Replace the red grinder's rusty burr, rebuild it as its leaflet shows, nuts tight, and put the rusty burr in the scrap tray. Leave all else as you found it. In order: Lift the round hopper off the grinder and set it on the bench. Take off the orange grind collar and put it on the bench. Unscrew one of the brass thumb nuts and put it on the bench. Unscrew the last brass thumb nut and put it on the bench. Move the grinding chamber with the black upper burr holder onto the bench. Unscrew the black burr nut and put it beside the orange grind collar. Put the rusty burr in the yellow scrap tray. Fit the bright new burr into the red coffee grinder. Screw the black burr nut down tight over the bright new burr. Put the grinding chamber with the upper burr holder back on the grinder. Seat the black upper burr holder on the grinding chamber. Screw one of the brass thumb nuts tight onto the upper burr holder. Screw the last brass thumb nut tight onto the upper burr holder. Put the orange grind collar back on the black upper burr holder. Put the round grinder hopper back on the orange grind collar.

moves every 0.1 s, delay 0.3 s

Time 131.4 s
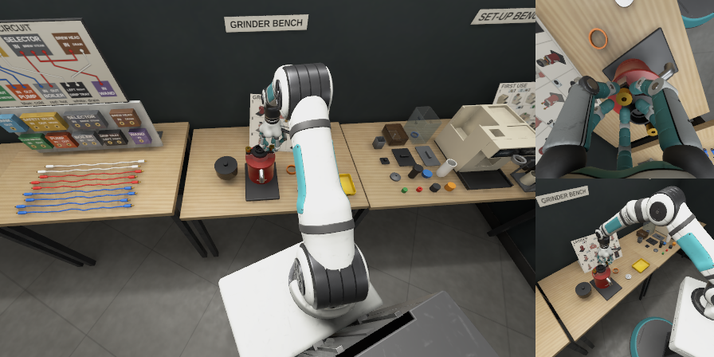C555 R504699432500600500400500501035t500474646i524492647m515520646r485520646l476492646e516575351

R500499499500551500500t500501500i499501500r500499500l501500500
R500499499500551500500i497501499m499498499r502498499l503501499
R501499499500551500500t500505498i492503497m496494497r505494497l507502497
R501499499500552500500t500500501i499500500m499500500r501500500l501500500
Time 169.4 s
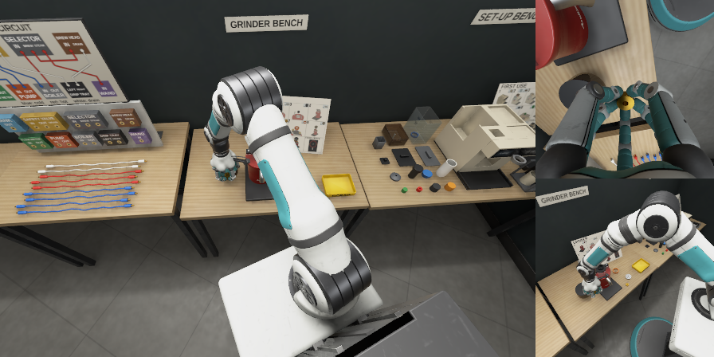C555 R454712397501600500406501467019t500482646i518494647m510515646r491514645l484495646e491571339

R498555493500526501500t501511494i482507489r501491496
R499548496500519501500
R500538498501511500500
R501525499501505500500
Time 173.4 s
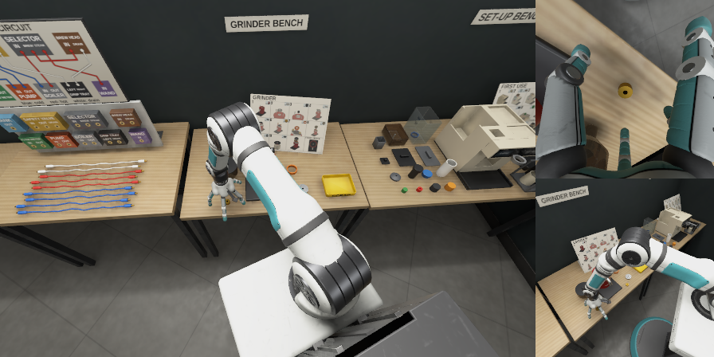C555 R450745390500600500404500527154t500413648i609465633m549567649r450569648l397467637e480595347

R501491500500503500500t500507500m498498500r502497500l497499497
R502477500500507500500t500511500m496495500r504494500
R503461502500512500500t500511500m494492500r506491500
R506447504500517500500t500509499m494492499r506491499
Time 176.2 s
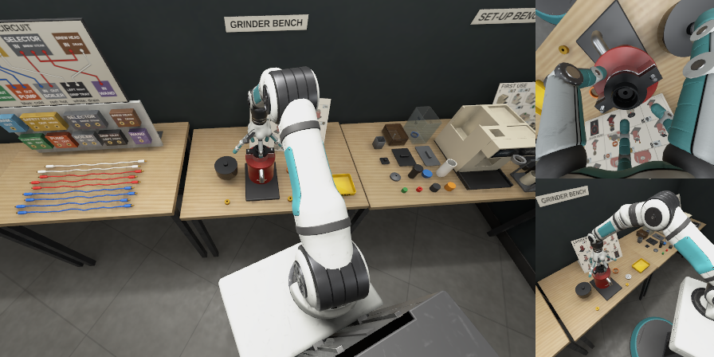C555 R491701432500600499494501600092t500446646i612464629m532544647r468543647l389464630e510577351

R501511499t500505500m497495500r503496500
R501503499t500508500m495493500r505493500
Rt500510500m494491500r507491500
R500499499t500511500m493491500r507491500
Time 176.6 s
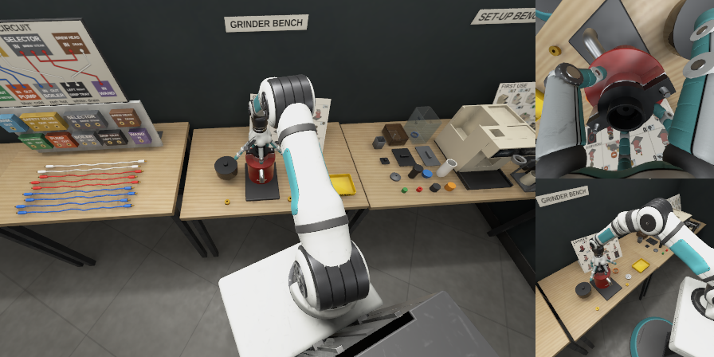C555 R491711431500600500494500600090t500447647i612464629m531543647r469543647l389464631e510583354

Rt500504499m497496499r502497499
Rt500515495i497501503m491488495r507491496l500500499
Rt500527489i495502505m486479491r513482492l503501502
Rt500531486i494502505m483475488r516478490l505502504
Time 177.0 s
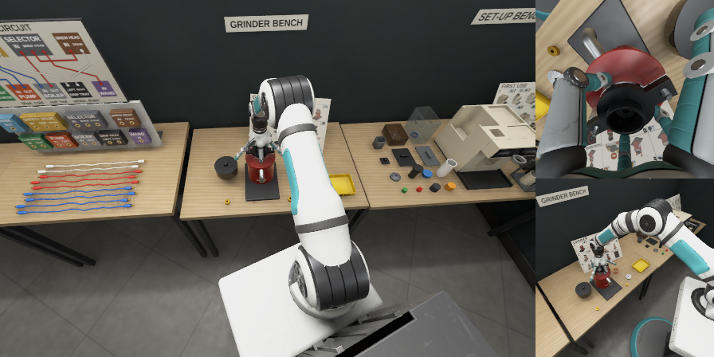C555 R491711431500600500494500600072t500456647i612464629m526536648r475534647l390464632e509583355

Ri494502505l505501504
Rt500532486i494502505m482474488r516478490l503501502
Ri494502505l501500501
Ri494502504l501500500
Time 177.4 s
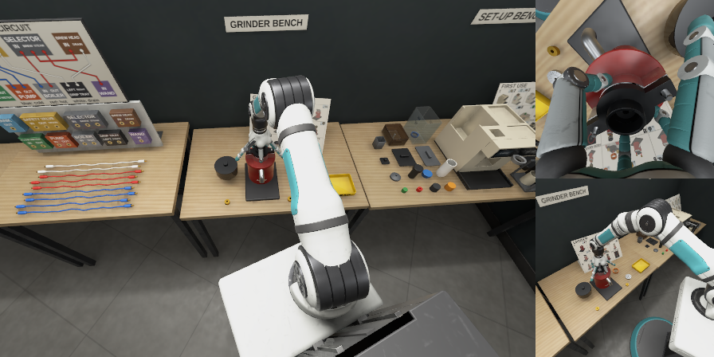C555 R491711431500600500494500600069t500458646i607465634m525535646r476533646l397467638e509584355

Ri494502504
hold
Ri495501503l497499498
hold
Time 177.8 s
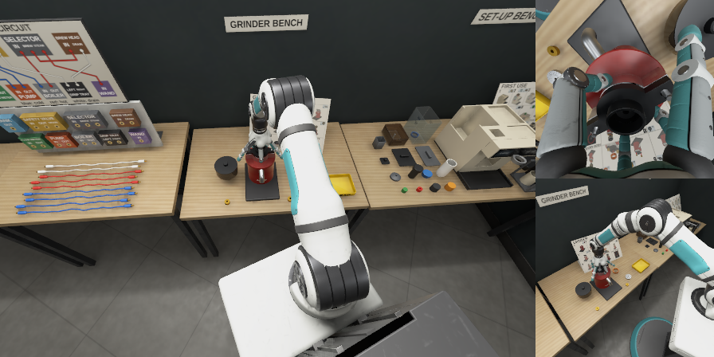C555 R491711431500600500494500600069t500458646i600468640m525535646r476533646l402468641e509584354

hold
R500484500
R500469499i498501501m483474488l498500499
R499453498500499500500
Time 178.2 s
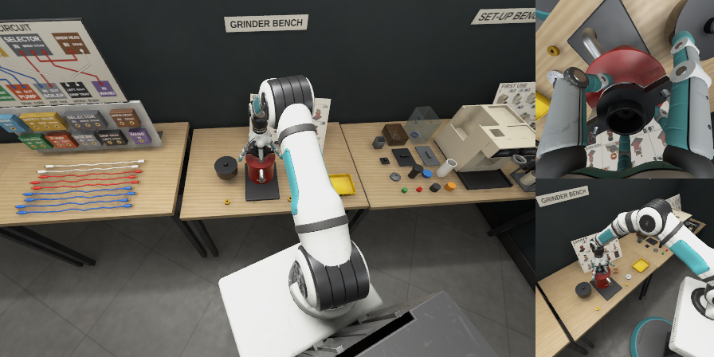C555 R491711431500600500494500600069t500458646i595469643m525535646r476533646l402468642e509584354

R494448496500498500500
R476461488500496500500i498501501m483473488r517478489
R457480478500494500500
R448492473500493500500
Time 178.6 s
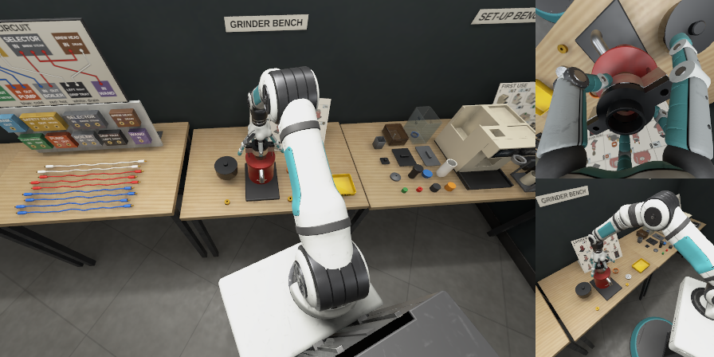C555 R490698431500600500493500600069t500458646i593470644m525536646r475533646l401468640e510577351

R447496473500493500500
R448502473499493500500
R449506474499493500500
R451511475500492500500
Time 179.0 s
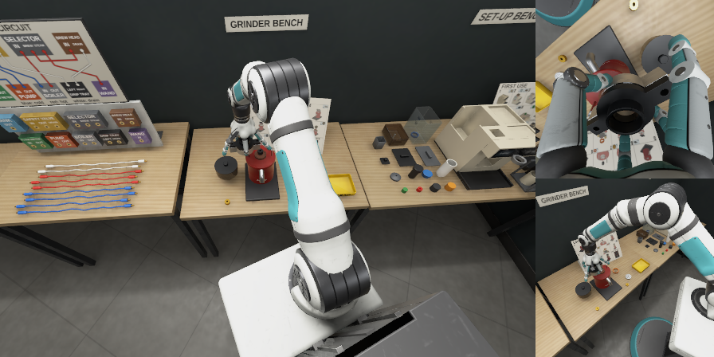C555 R472690422500600501484499599069t500458646i592470644m525535647r476533646l400468640e504570344

R452515475500492501500
R454522476500491501500
R458529478500491501500
R463536480500490501500
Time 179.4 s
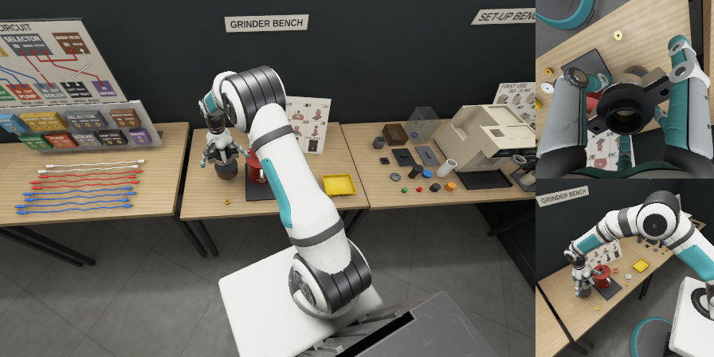C555 R449695411501600500473500596069t500458646i592470644m526535647r476533646l400468640e493571340

R469542483500490501500
R476548487500491501500
R483551491500491501500
R490552494500491501500
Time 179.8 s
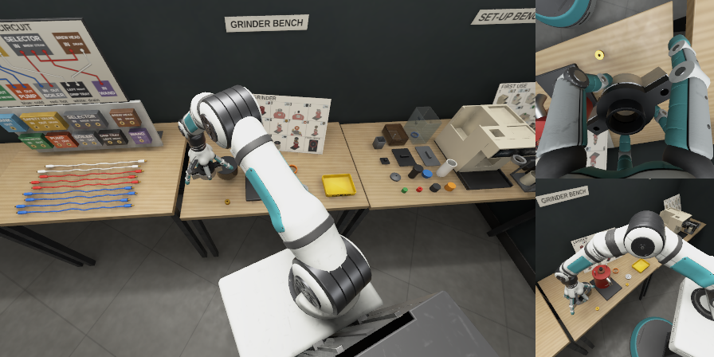C555 R431709403501600500459500591069t500458646i592470644m526535647r476534646l400468640e481581340

R495550496501492501500
R499539498
R501526499501498501500
R501511500
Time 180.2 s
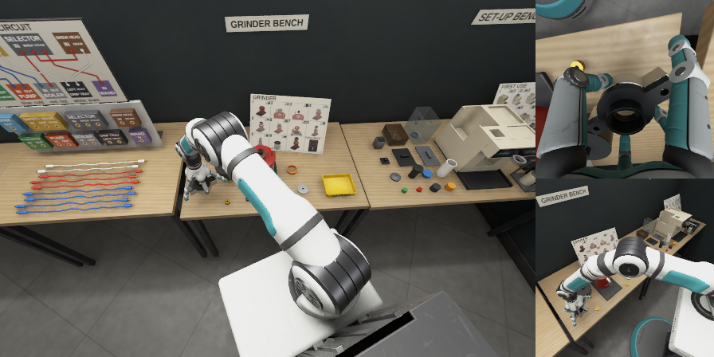C555 R424733399500600499447501585069t500458646i592470644m526535647r476534646l400468640e473598342

hold
R502497500500500500500
R502497499
hold
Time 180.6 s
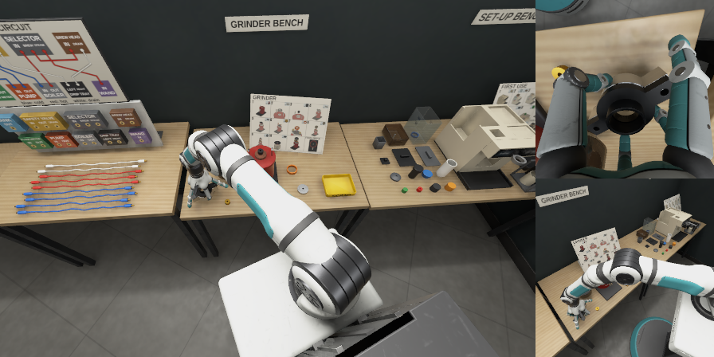C555 R423743399500600500444500583069t500458646i592470644m526535647r476534646l400468640e471609343

R501499500
R501507500
R502515500
R502516500
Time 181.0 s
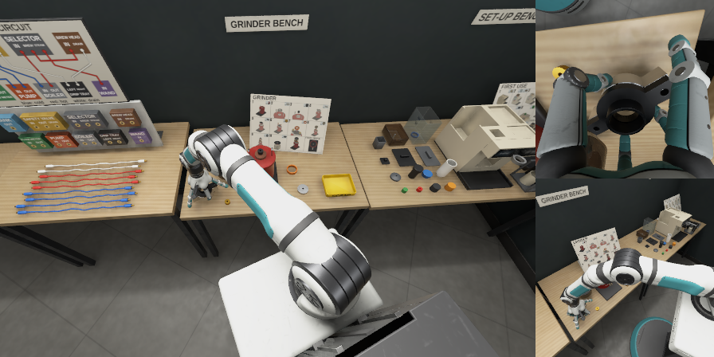C555 R423743399500600500444500583069t500458646i592470644m526535647r476534646l400468640e471609343

R501512499t500524491i499500500m487479492r512483493
R501506499t500509498m495492498r504494498
Rt500499500i501500500m500501500r500501500
Ri501500500r500501500
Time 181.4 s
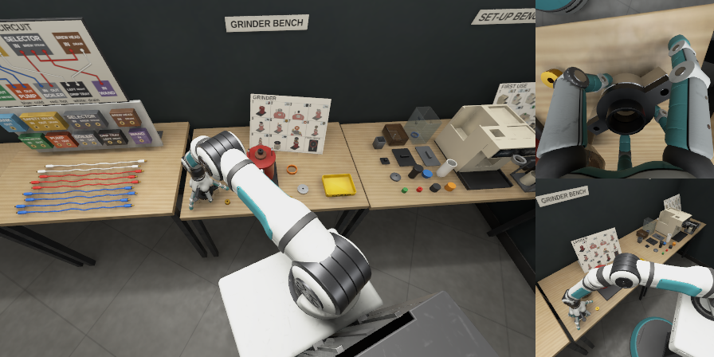C555 R424750399500600500444500583069t500458646i591470644m526535647r476534646l400468640e471614344

Rm500501500r500501500
Rt500500499
Rt500498500m501502500r498502500
Rt500494500i507498496m504505500r495507500l496499497
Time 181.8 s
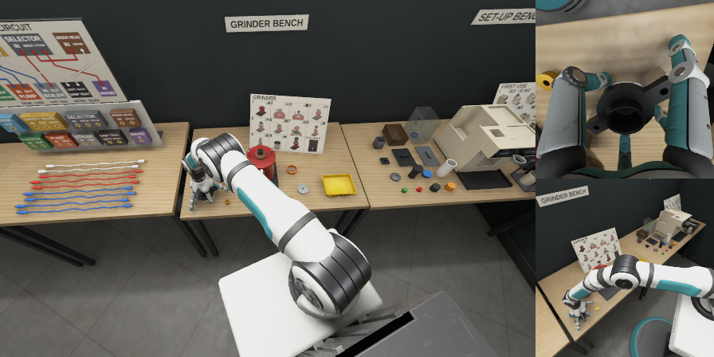C555 R423751399500600500444500583073t500455646i592470644m527537647r475535646l400468640e471616344

Rt500490500i512496493m505507499r493508500l492497493
Rt500493500i515495489r495506500l491497493
Ri513496490m502503500l492497493
R502500499i508497493l494498495
